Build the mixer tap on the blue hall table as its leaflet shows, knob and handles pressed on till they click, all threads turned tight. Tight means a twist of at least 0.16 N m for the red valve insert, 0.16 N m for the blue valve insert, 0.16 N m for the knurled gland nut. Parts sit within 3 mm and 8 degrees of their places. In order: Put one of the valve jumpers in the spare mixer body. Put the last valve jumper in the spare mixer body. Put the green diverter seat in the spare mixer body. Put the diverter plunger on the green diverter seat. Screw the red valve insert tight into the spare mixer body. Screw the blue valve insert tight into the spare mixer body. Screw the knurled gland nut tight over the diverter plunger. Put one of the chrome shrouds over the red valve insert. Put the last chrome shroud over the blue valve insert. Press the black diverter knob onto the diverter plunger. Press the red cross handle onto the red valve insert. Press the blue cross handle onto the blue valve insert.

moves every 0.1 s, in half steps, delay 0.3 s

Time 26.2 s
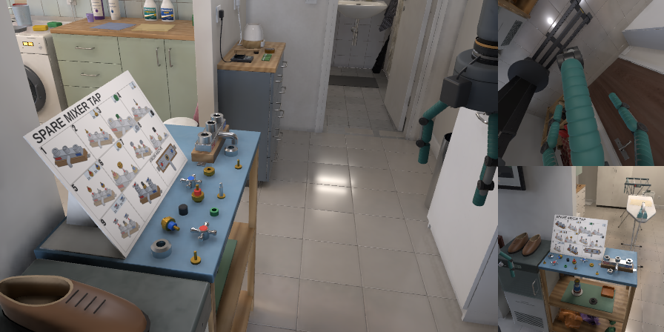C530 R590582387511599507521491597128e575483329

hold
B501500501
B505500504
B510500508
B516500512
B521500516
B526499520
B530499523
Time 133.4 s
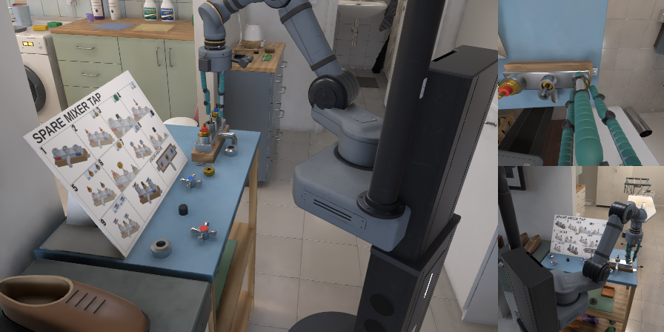C530 R475618546500600500436500577037e521524514

R498500501500388500500
R500500500500396500483
R500500500500434500500
R500500500500480500500
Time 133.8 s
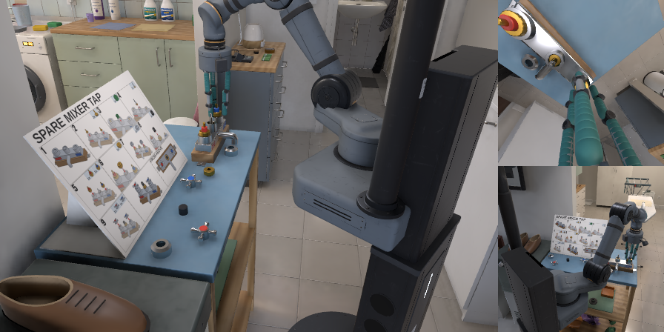C530 R475618546500600500400500506037e522525515

R500500500500538500500
R500500500500584500500
R500500500500606500500e503502501
R500500500500610500500
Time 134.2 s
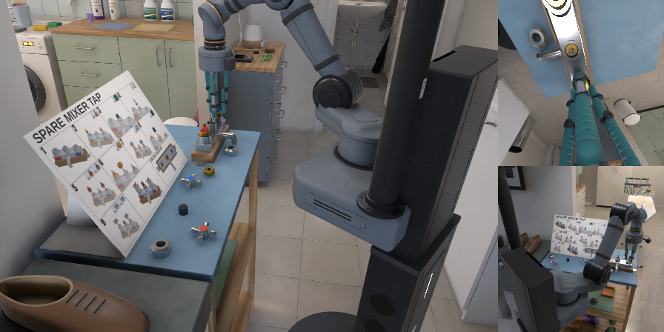C530 R475618545500600500403500478030e522525516

R501500502500610500500
R500500500500608500500
R500500500500608500500
R500500500500608500500
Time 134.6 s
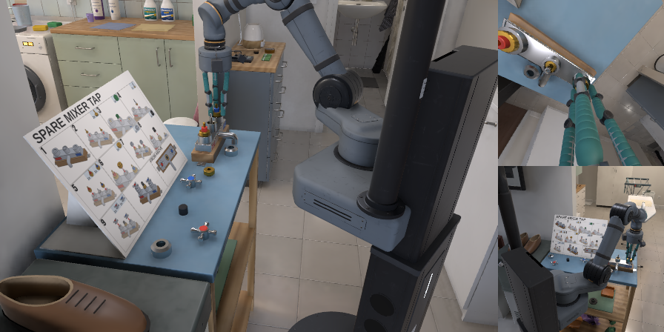C530 R475619545500600500411500545030e522525516

R500500500500608500500
R500500500500608500500
R500500500500608500500
R500500500500610500500
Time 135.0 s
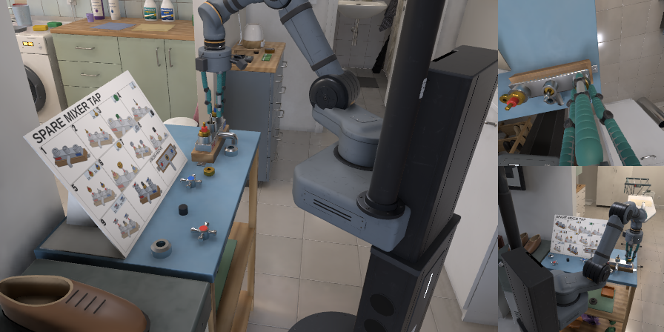C530 R475619545500600500471500596030e521524515

R500500500500610500500
R500500500500608500500
R500500500500608500500
R500500500500608500500
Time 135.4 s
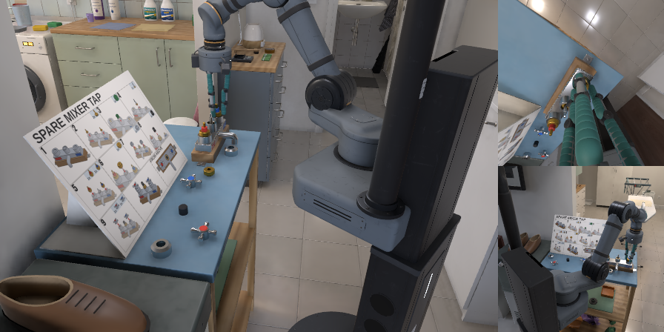C530 R475619545500600500558500582030e520524514

R500500500500608500500
R500500500500608500500
R500500500500608500500
R500500500500608500500
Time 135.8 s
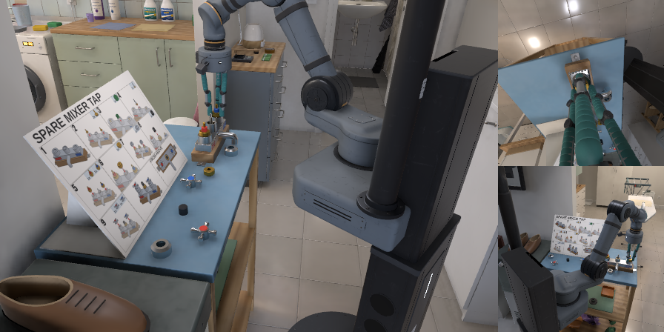C530 R475619545500600500597500525030e519523513

R500500500500610500500
R500500500500610500500
R500500500500608500500
R500500500500608500500
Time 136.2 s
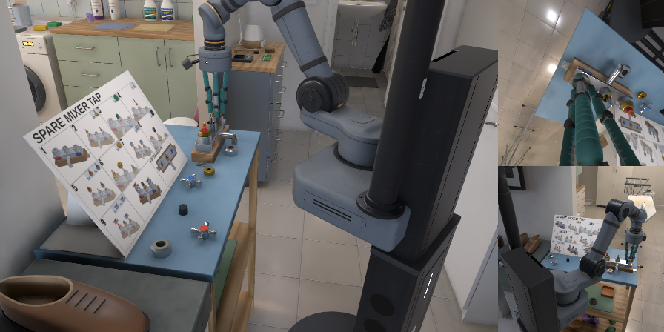C530 R475619545500600500585500447030e517522511

R500500500500608500500e499498496
R500500500500608500500
R500500500500608500500
R500500500500602500500
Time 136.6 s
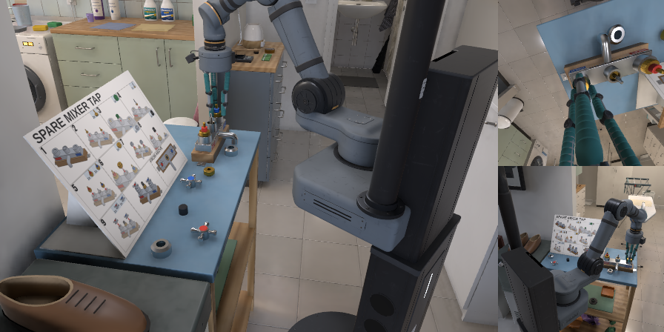C530 R475619545500600500520500402030e515522509

R500500500500564500500
R500500500500524500500
R500500500500510500500
hold
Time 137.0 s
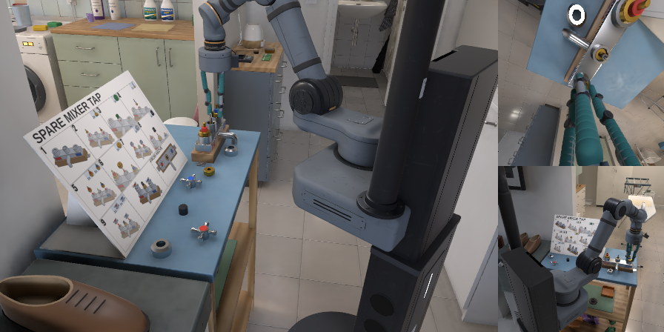C530 R475619545500600500450500413030e514522508

hold
R500500500500502500510
R500500500500502500508
hold
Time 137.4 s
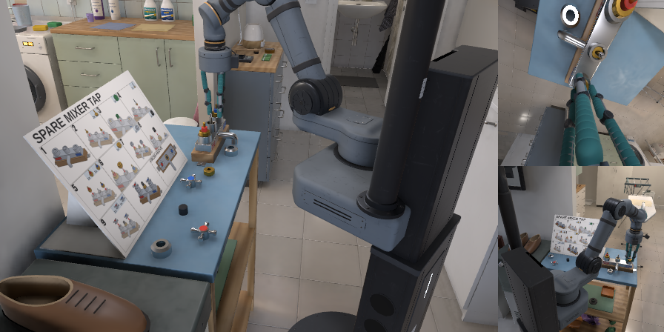C530 R475619545500600500446500416030e514522508

hold
R500496500
R500480500
R500460500500498500503
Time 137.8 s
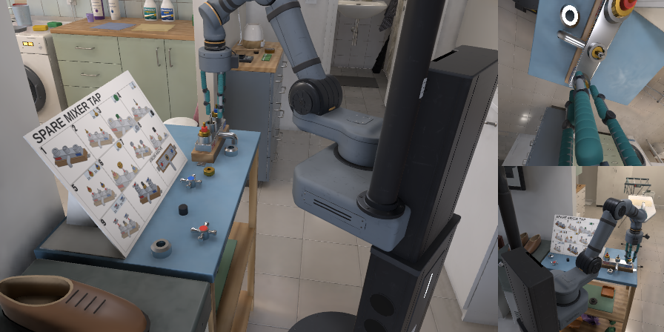C530 R475619545500600500445500416038e514522508

R500444489500488500500
R501440478500476500500
R498458465500454500500
R499484456499434498500
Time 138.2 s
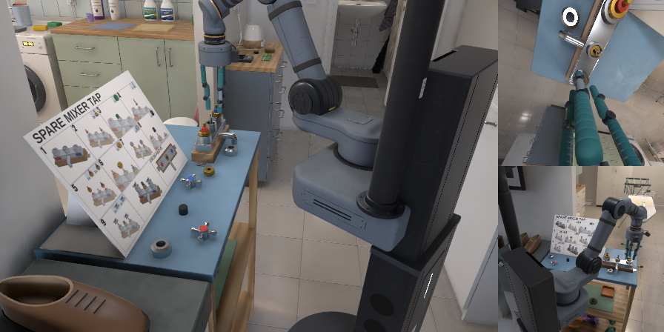C530 R475613545500600500446500416039e515521507

R499498449499424498500
R498500448499424498500
R499500445500424500500
R500500442498424501500
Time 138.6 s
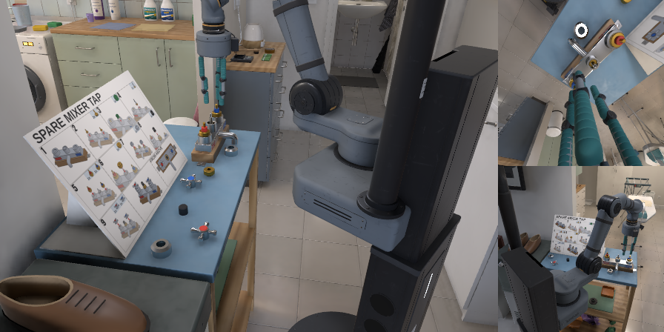C530 R475606537500600500482500402041e519518502

R500500442497424499500
R499500445499424498500
R497502446500424500500
R499500445498424501500e517496487
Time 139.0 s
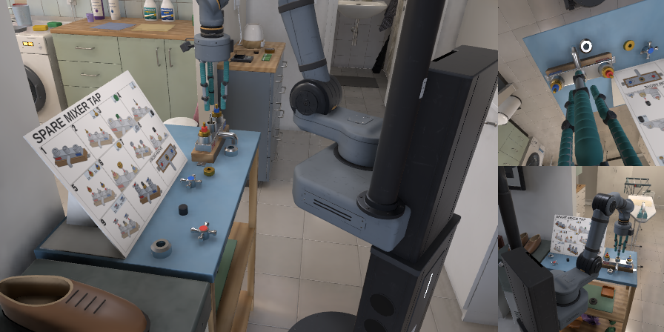C530 R474606525500600500538501408041e522515495

R499500445497424499500
R500500447497424499500
R499500445500424500500
R498502443500426500500
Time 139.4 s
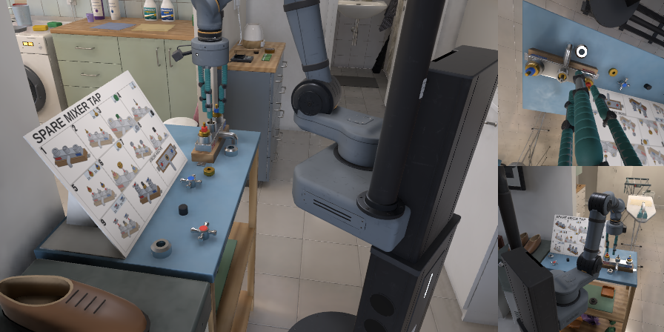C530 R474606513500600501582501443041e525513491

R500508442497428499500
R498518443497430499500
R499536449498428501500
R499552451500426500500
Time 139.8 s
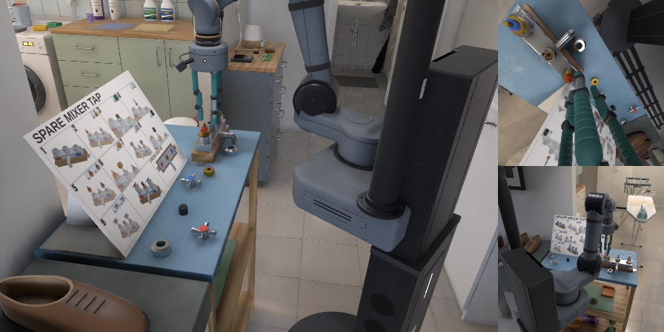C530 R474607500500600500600500503041e528513486

R499562451500428500500
R497564452498432501500
R499550462498448501500
R502532476498466501500
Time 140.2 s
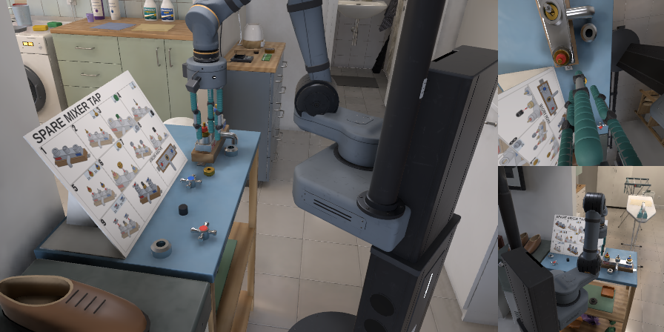C530 R474615490500600501587500549041e526513484

R502516487498480501500
R500508494500490500500
hold
R499502498
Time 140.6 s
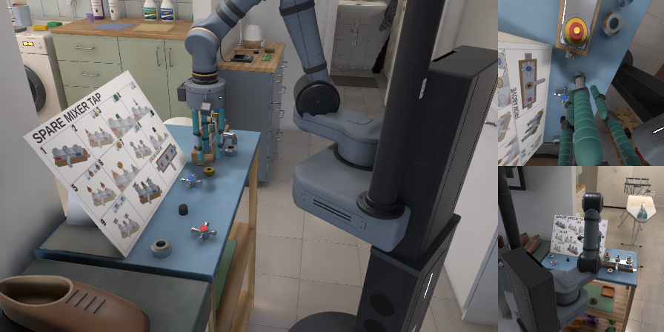C530 R474625483500600500565500576041e521514482

hold
hold
R500514500
R500528500
R500536500
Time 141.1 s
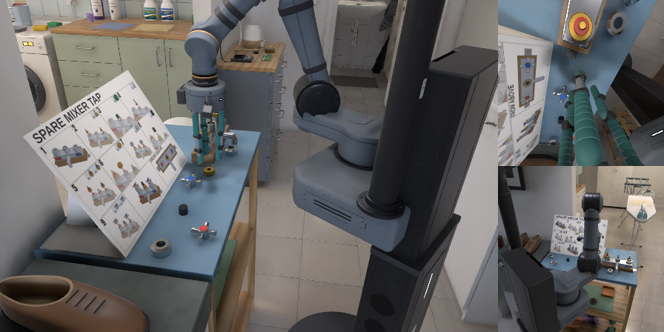C530 R474625483500600500563500577041e520514482

R500536500
R500534500
R500528500
R500516500
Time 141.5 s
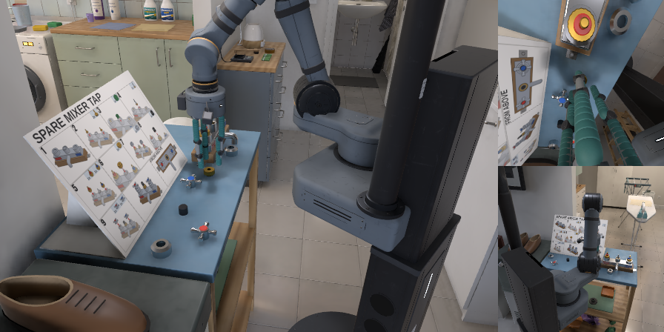C530 R474630483500600500564500577041e516516482

hold
hold
hold
R500500500500500500483
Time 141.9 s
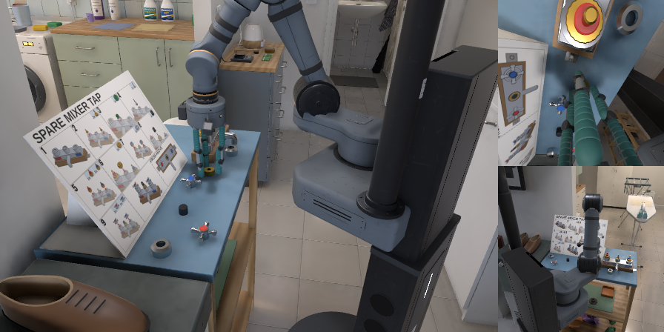C530 R474636483500600500564500577041e512518482

hold
hold
hold
hold
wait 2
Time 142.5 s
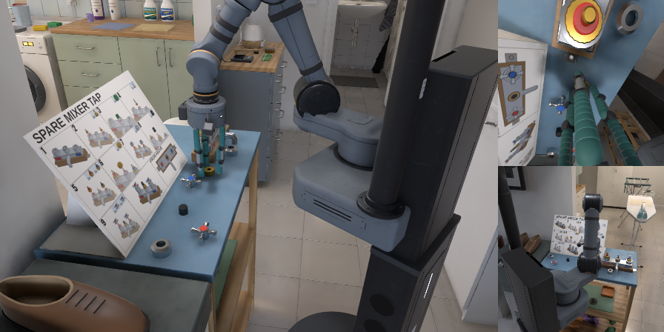C530 R474636483500600500564500577041e512517482

hold
hold
R500500500500500500493
R500496500500500500504
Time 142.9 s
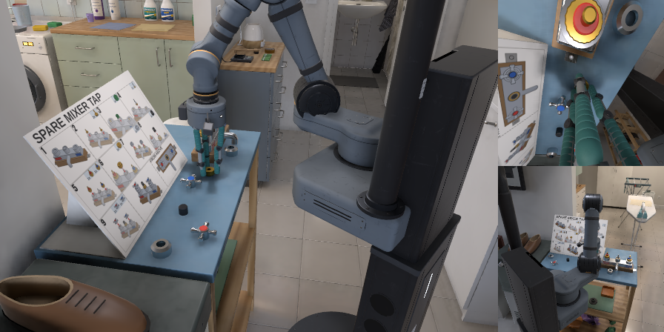C530 R474636483500600500564500577030e512517482

R500478500
R499458504500494500500
R499440515500474500500
R498430529500450500500
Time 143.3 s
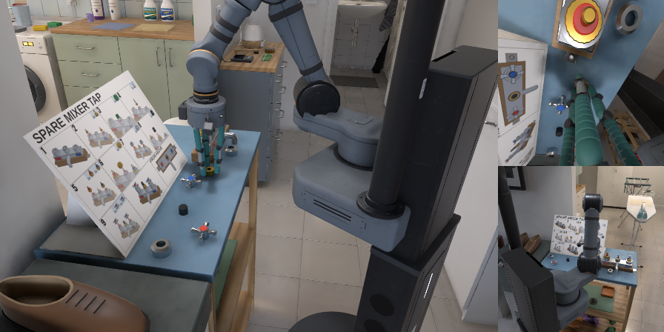C530 R474635483500600500564500577029e513517482

R499428537499432498500
R499430543499424498500
R498430546500420500500
R498432548500420500500
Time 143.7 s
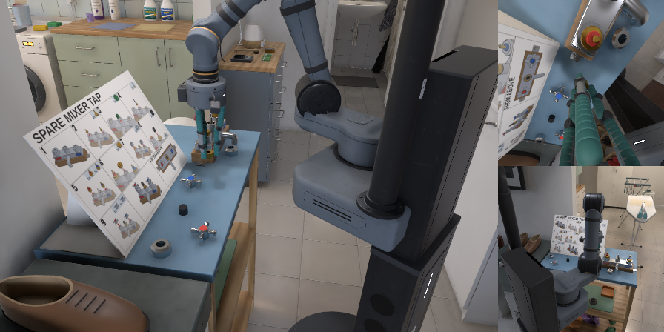C530 R473620488500600500535500594029e523514485

R498444548502422499500
R498462546501424497500
R497482544501422497500
R498494546502420499500
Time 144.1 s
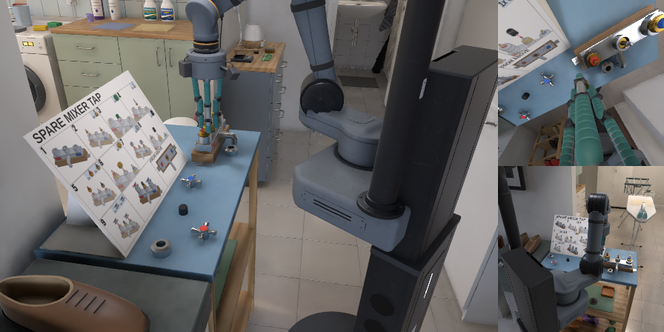C530 R473607496499600499485501599029e528513488

R498500546501420502500
R499500545500420500500
R499500545500420500500
R498500546503422501500
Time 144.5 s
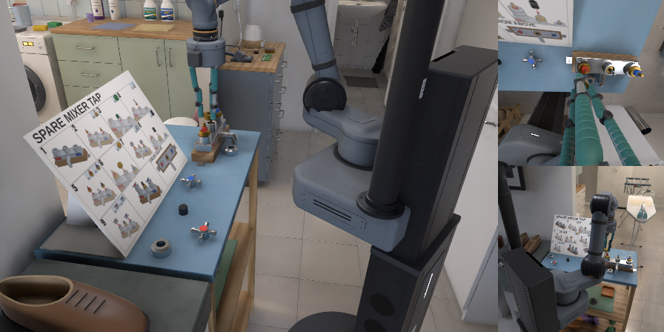C530 R473604506500600500433500574029e528514492

R498500548503422501500
R498500548500420500500
R498500546500422500500
R498502541500426500500
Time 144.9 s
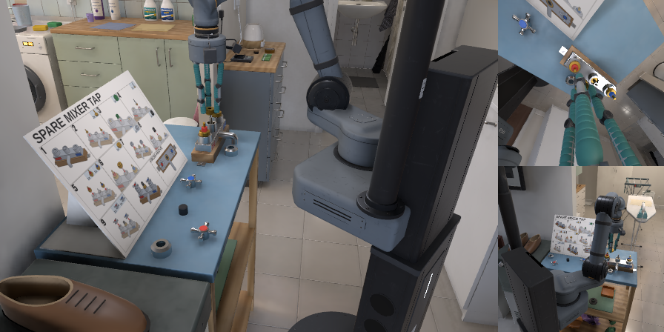C530 R472604516500600500403500524029e527516498

R498500530503444501500
R499500520503462501500
R500498511500478500500
R500498506500490500500
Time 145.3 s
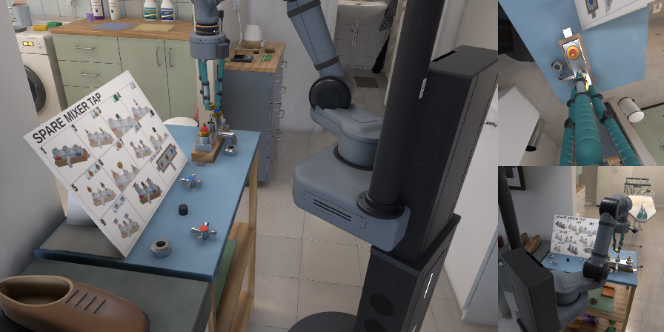C530 R472604525501600499405500469029e525518503

R499500503
R500502500500498500500
hold
hold
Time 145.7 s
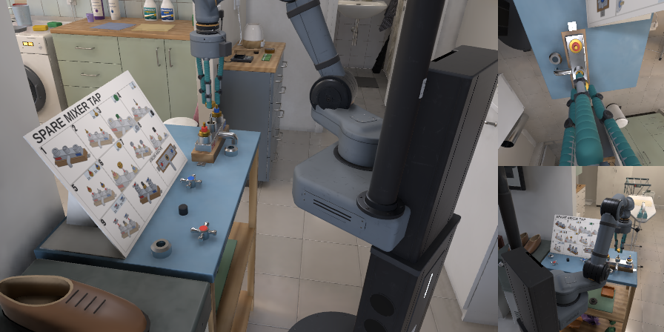C530 R472604527500600500410500456029e525519504

hold
R499512498
R499526498
R499530498
R500528500
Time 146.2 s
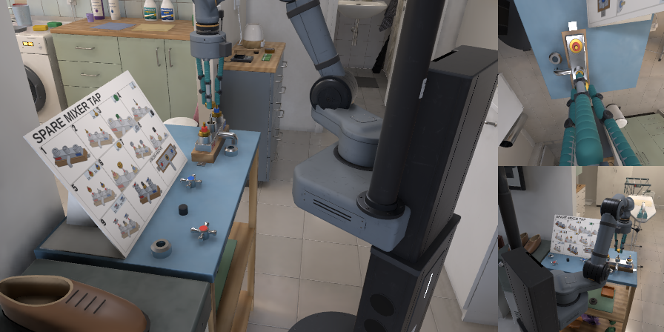C530 R472604527500600500410500456029e525519504

R500528500
R500528500
R500524500
R500520500
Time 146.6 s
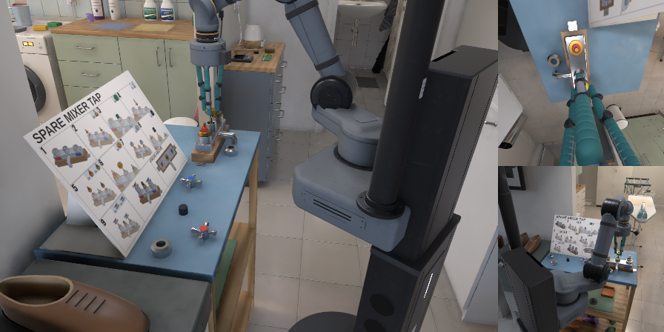C530 R472610527500600500410500456029e524520505

R500512500
R500504500
hold
hold
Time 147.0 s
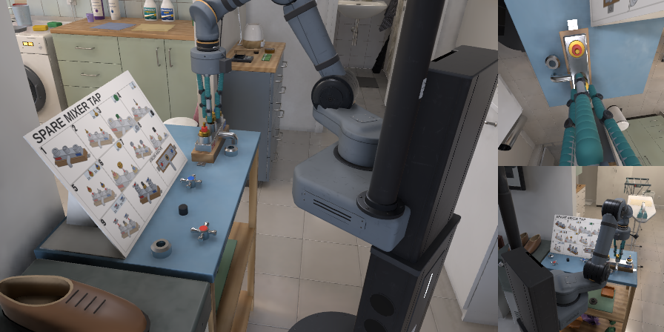C530 R472615527500600500410500456029e523521506

R500502500500546500500
R500502500500590500500
R500502500500608500500
R500502500500610500500
R500502500500610500500
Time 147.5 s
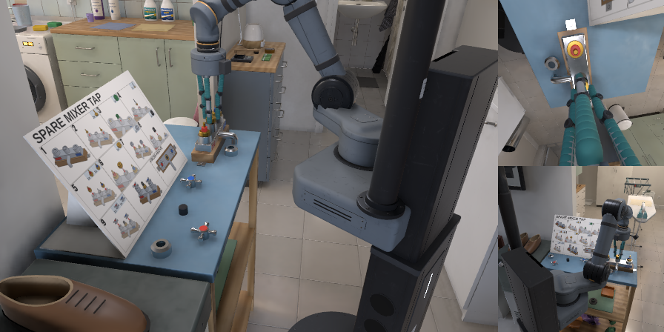C530 R472616527500600500405500468029e523521506

R500502500500608500500
R500502500500608500500
R500502500500610500500
R500502500500610500500e500500500
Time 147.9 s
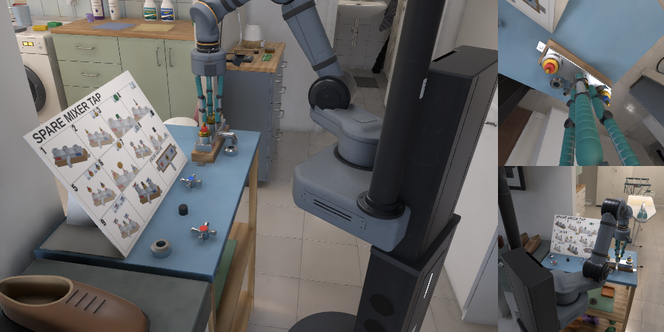C530 R472616527500600500411500546029e522520505

R500502500500610500500
R500502500500610500500
R500502500500610500500
R500502500500608500500
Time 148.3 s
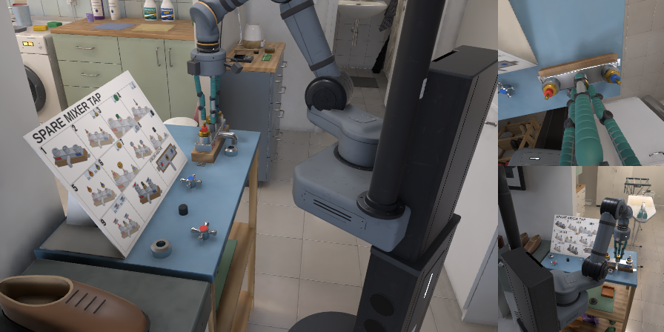C530 R472616527500600500472500596029e521520504

R500502500500608500500
R500502500500610500500
R500502500500610500500
R500502500500608500500
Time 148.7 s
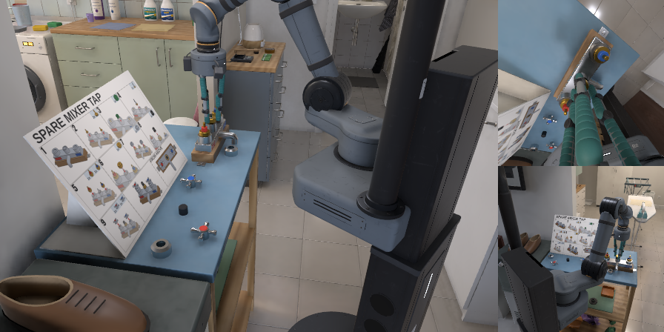C530 R472616527500600500551500586029e520519503

R500502500500608500500
R500502500500610500500
R500502500500610500500
R500502500500610500500
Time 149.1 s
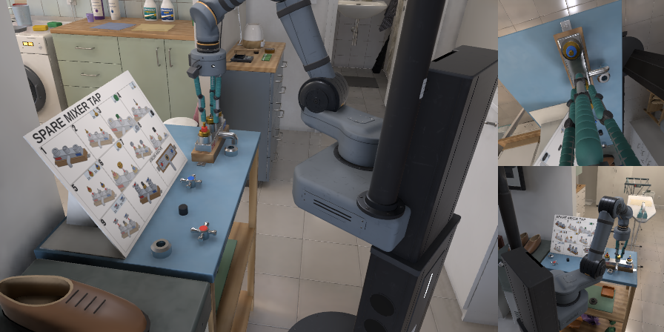C530 R472616527500600500597500523029e519518502

R500502500500610500500
R500502500500608500500
R500502500500608500500e498498494
R500502500500610500500
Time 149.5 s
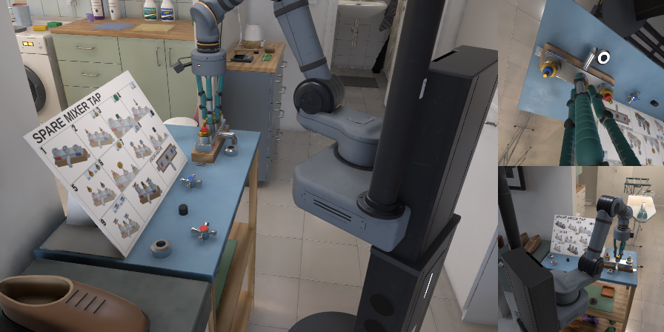C530 R472616527500600500583500444029e518518500

R500502500500610500500
R500502500500610500500
R500502500500602500510
R500502500500566500508
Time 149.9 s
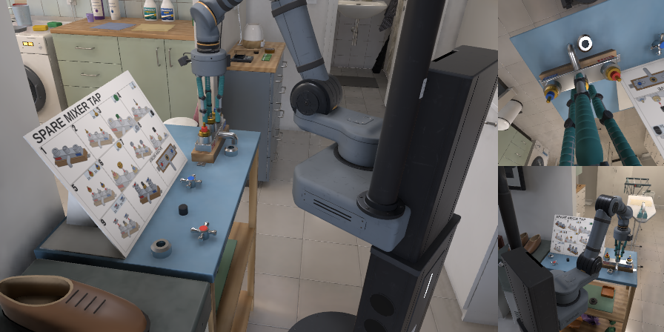C530 R472616527500600500517500401029e517518498

R500502500500528500500
hold
hold
hold
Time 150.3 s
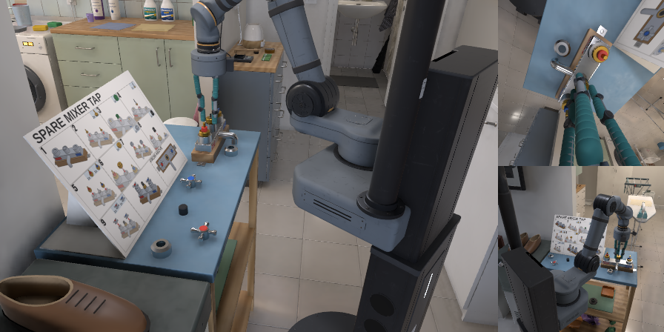C530 R472617527500600500451500413034e515517496

hold
R500498500500456500500
R500500500500412500500
R500500500500396500500
R500500500500396500500
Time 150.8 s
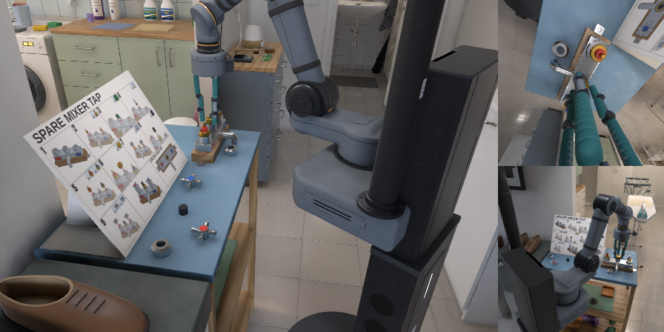C530 R472616527500600500459500409037e516517496

R500500500500394500500
R500500500500394500500
R500500500500394500500
R500500500500394500500
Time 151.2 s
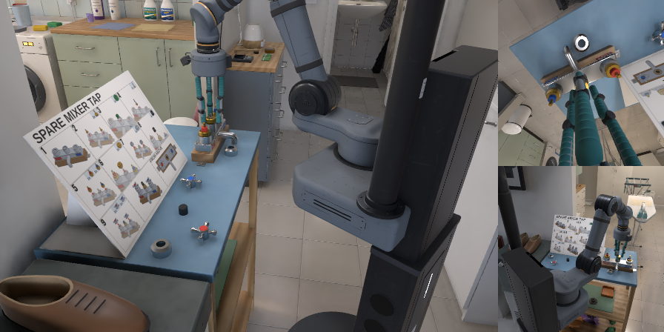C530 R472616527500600500535500406037e517518498

R500500500500396500500
R500500500498396501500
R500500500498394501500
R500500500500394500500
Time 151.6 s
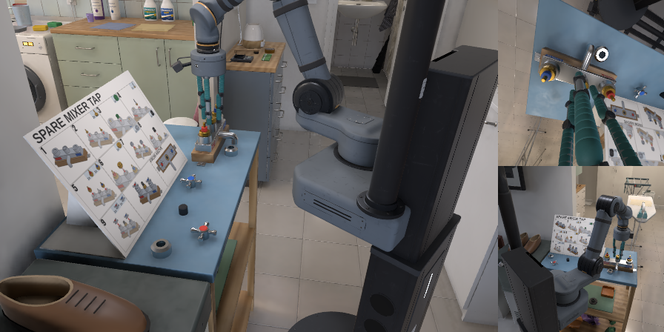C530 R472616527500600501587500450037e518518499

R500500500500394500500
R500500500500396500500
R501500502500396500500
R501500502500394500500
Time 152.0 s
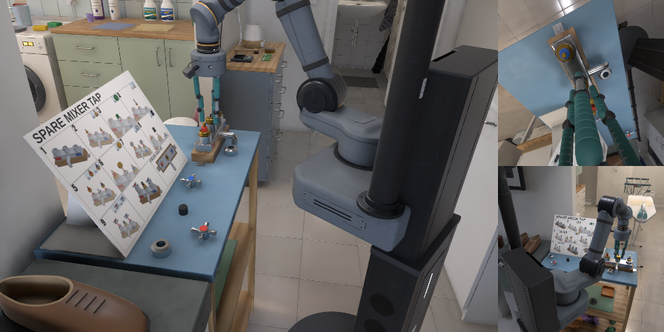C530 R472616527500600500597500526037e519518501

R500500500500394500500
R499500498499394498500
R500500500499396498500
R500500500500396500500
